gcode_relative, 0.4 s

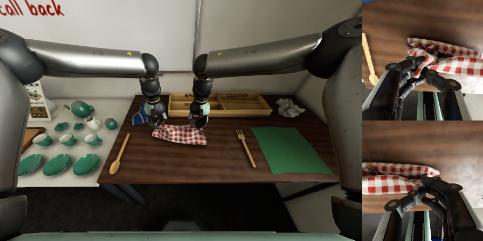R 558 -83 150, -2 0 -100, 1 -100 0, 0, tips 0 -3 142, 23 6 144, 0 13 147, -23 3 144. L 560 120 148, -2 0 -100, 1 -100 0, 0, tips 0 4 141, 23 -3 144, 0 -13 147, -23 -2 143. Base. Head 0 46. Camera 137 0 613, 69 0 -72, 0 -100 0

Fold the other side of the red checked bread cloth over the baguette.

T1 G91 G1 X34.7 Y-2.2 Z-16.8 A0.3 B3.9 C0.0 S0.0
T2 G91 G1 X34.9 Y-2.3 Z-16.6 A0.0 B3.9 C0.0 S0.0
